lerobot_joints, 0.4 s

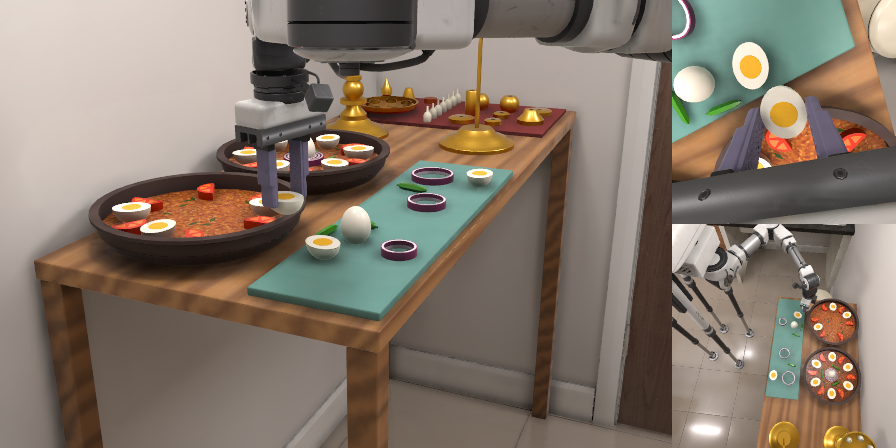R joints -69 95 95 120 -92 -84 -42, 656 73 100, 0 0 -100, 14 99 0, 40. Torso joints 676. Base. Camera 75 839 411, 52 -78 -35, -84 -54 -2
{"j1.pos": -69.4, "j2.pos": 94.5, "j3.pos": 94.7, "j4.pos": 119.5, "j5.pos": -91.7, "j6.pos": -83.9, "j7.pos": -41.6, "grip.pos": 36, "t1.pos": 676.3, "forward.pos": 0.0, "left.pos": 0.0, "turn_left.pos": 0.0}

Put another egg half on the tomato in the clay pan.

{"j1.pos": -61.8, "j2.pos": 92.7, "j3.pos": 96.2, "j4.pos": 104.7, "j5.pos": -90.9, "j6.pos": -83.3, "j7.pos": -25.1, "grip.pos": 35, "t1.pos": 679.2, "forward.pos": 0.0, "left.pos": 0.0, "turn_left.pos": 0.0}
